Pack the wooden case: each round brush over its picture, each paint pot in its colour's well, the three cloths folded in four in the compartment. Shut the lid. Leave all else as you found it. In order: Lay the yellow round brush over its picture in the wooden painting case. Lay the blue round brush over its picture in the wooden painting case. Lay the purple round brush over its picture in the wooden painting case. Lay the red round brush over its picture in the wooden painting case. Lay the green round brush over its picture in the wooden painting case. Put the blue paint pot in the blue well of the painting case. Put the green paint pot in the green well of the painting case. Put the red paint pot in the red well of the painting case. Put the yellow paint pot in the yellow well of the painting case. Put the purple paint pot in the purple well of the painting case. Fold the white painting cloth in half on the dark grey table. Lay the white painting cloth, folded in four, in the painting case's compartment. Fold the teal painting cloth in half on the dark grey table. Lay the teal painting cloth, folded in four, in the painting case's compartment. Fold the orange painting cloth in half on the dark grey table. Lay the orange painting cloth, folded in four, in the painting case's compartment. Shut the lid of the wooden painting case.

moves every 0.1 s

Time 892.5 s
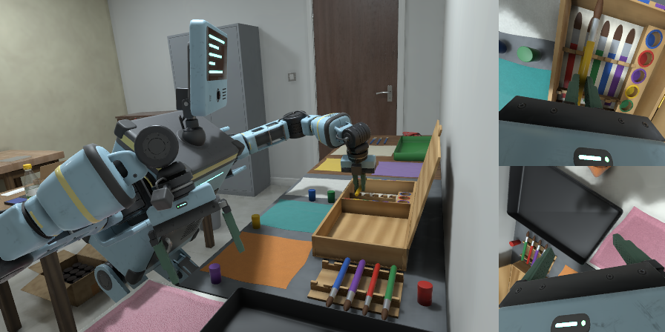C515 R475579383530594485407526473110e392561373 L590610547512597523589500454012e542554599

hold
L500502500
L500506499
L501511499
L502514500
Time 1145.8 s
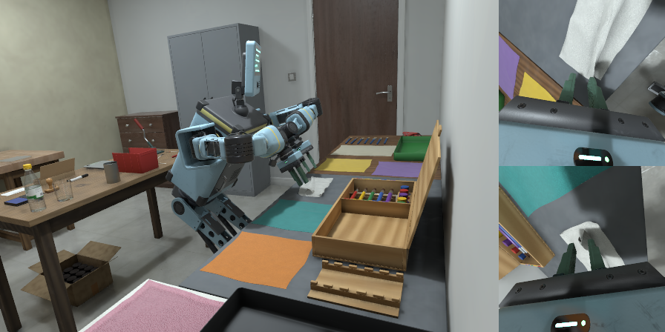C515 R547615593543588479434546559024e485561538 L564616645543588479413546516024e580551721

R504497497505500511500 L507498494505500511500
R505497496505500511500 L508497493505500511500
R505497495505500511500 L508497494505500511500
R506497496505500511500 L509497493505500511500e500499497
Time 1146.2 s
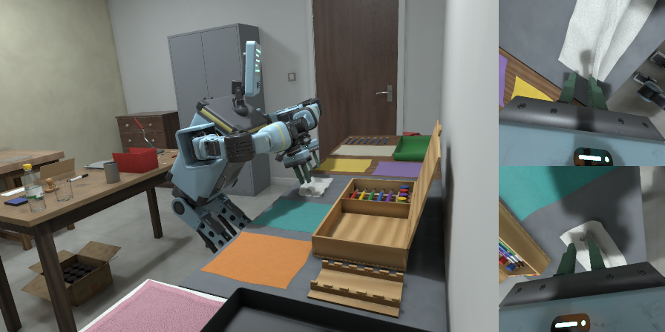C515 R549614592527595487428529562024e485560538 L567615642527595486406529519024e580551721

R506498495505500511500 L509498493505500511500e500499495
R506498495505500511500 L509498493505500511500
R506498496504500511500 L508498494505500511500
R506499496504500511500 L507498495505500511500
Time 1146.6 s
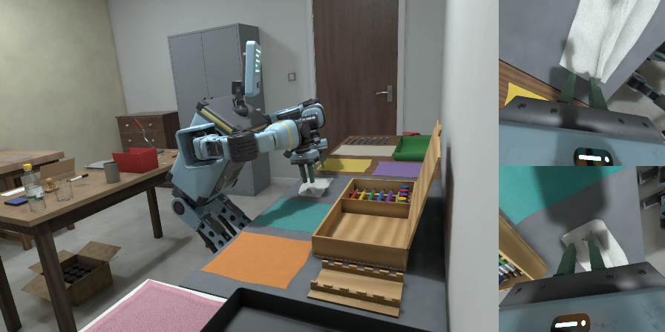C515 R551613590513599494424514564024e488560540 L570614640513599494403514521024e580552718

R505499496505500511500 L507499495505500511500
R508499494504500509500 L511500493504500509500
R515501492502500505500 L517502490
R519504490 L520504490501500501500
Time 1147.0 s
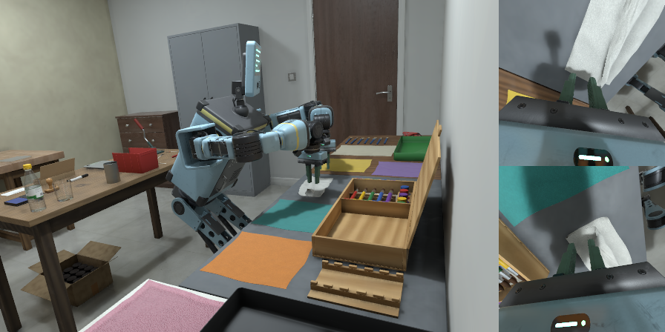C515 R555613587500600500423500564024e492561543 L575614636500600499402500521024e580554714

R519506491 L519506491
R515506493 L515505493
R510504496 L510504496
R505502498 L505502498
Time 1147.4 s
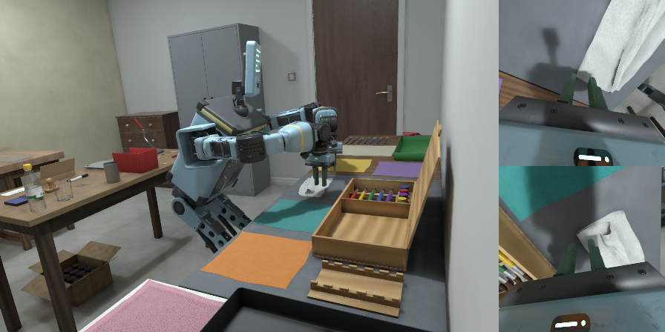C515 R562615584500600500423500564024e495563545 L582616633500600500402500521024e580556710

L502501499
hold
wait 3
R500502500 L500502501
R499506500 L500506501
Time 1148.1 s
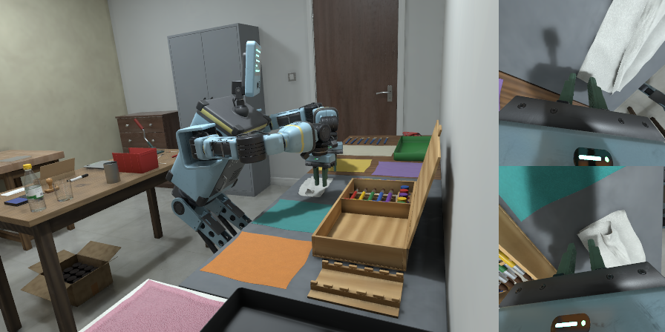C515 R562616583500600500423500564024e495563545 L582616633500600500402500521024e580557710

R498510500e499501499 L499510501500499500500
R498513500 L499512501
R498513500 L499513501
R498514500 L499514501
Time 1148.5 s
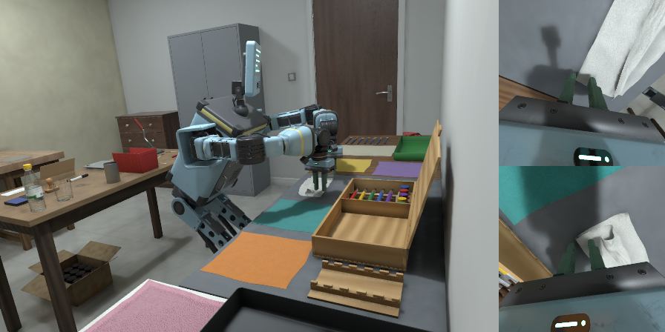C515 R561621584500600500423500564024e495565544 L582621633500600500402500520024e581559710

R499512500 L499512501
R500510500 L500510500
R500507500500500501500 L500507500
R500505500 L500504500
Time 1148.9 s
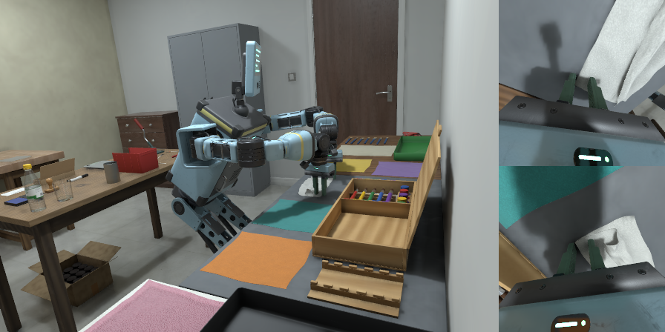C515 R561625584500600500423500564024e495567544 L582626633500600500402500520024e581561710

L500502500
hold
hold
hold
R500501500 L500500500
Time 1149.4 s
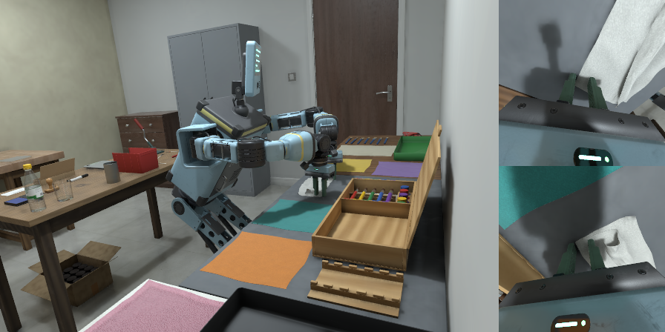C515 R561626584499600500423500564024e495567544 L582626633500600500402500520024e581562710

R500502500 L500502500
R500503500 L500503500
R500503500 L500503500
L500504500
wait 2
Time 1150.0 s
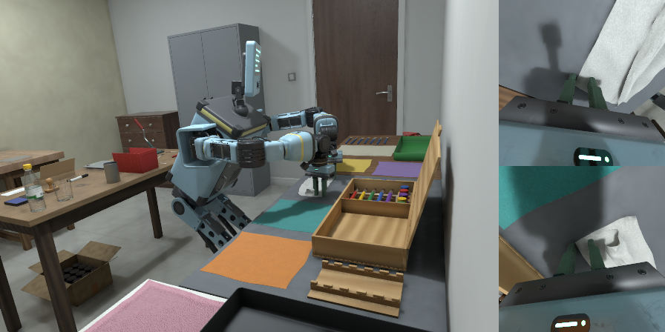C515 R561626584500600500423500564024e495567544 L582627633500600500402500520024e581562710

R500503500500500500497 L500503500500500500497
hold
R500503500500500500497 L501503500500500500497
hold
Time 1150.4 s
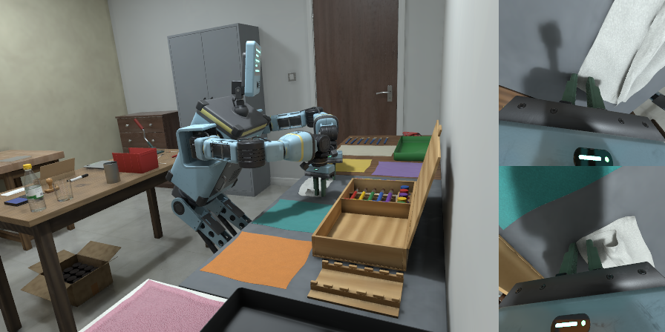C515 R561626584500600500423500564018e495567544 L582627633500600500402500520018e581562710

R500503500500500500497 L501503500500500500497
hold
R500504499500500500497 L500503500500500500497
hold
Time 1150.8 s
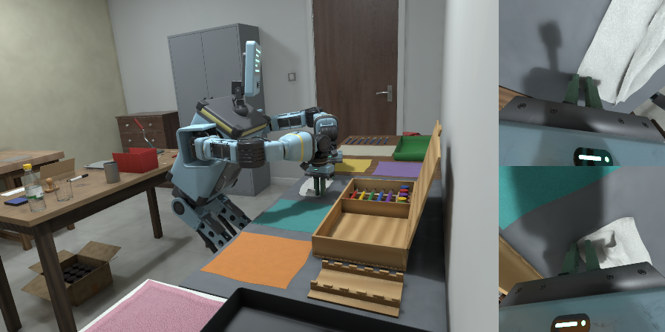C515 R561626584500600500423500564013e495568544 L582627633500600500402500521013e581562710

R500503499500500500497 L501503500500500500497
hold
R501503499500500500497 L501504500500500499497
hold
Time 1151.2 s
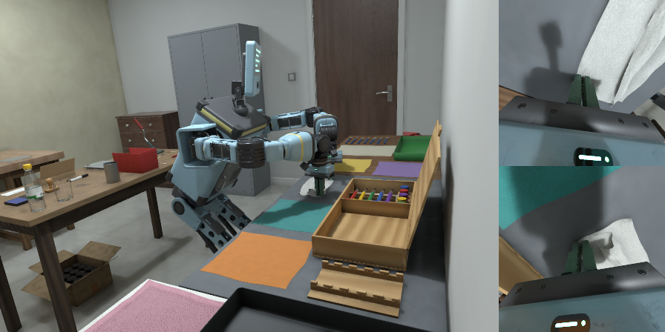C515 R561626584500600500423500564006e495568544 L582627633500600500402500521005e581562710

R500503500500500500497 L501503500500500500497
hold
hold
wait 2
L500503501500500500507
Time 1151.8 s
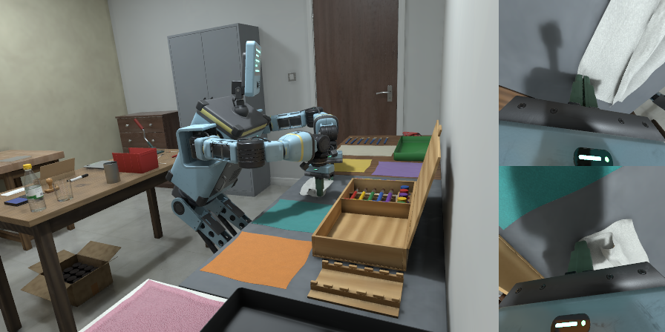C515 R561626584500600500423500564000e495568544 L582627633500600500402500521001e581562710

hold
R500504500
hold
R500503500
hold
L501504500
hold
L500503500
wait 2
L500503501500500500490
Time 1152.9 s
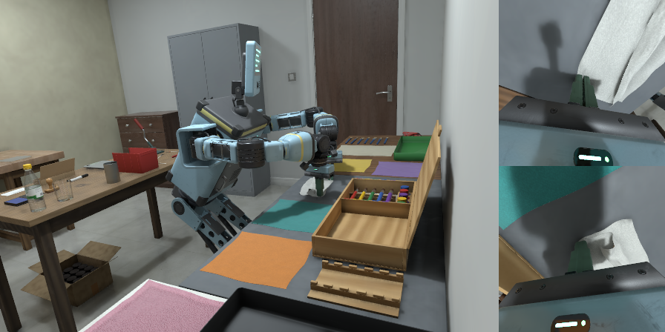C515 R561626584500600500423500564000e495568544 L582627633500600500402500521002e581562710

hold
L501503500
hold
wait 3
R500503499500500500528 L500502500500500500527
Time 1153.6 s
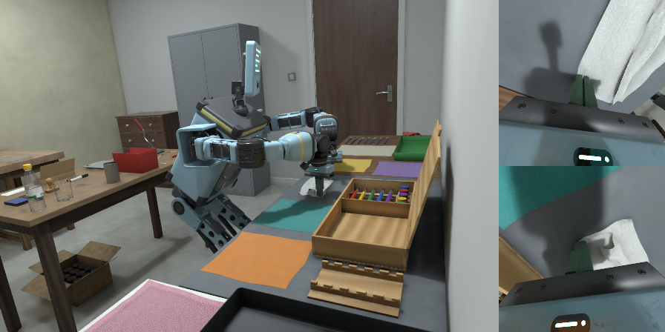C515 R561626584500600500423500564000e495568544 L582627633500600500402500521001e581562710

R500501499 L500501500
R501498500 L501498500
R501495500 L501495500
R502493500 L502493500
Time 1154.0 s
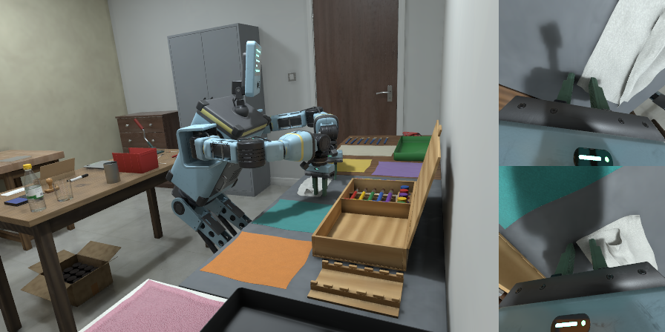C515 R561625584500600500423500564028e495567544 L582626633500600500402500521028e581562710

R504492499 L504492499
R506494498 L505493498501500500500
R505496498 L505496497
R504497498 L504497498
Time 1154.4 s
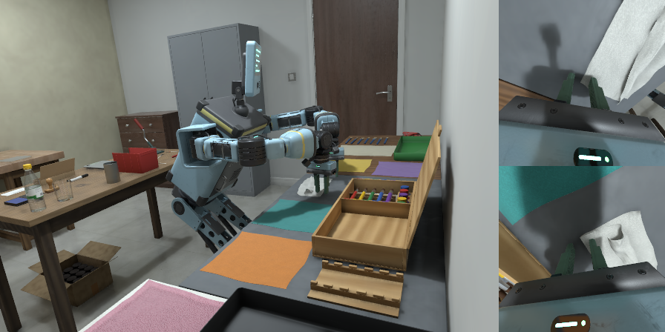C515 R563623583500600500423500564028e496566545 L584623632500600500402500521028e581560709

R503498499 L502498499
L501499500
hold
hold
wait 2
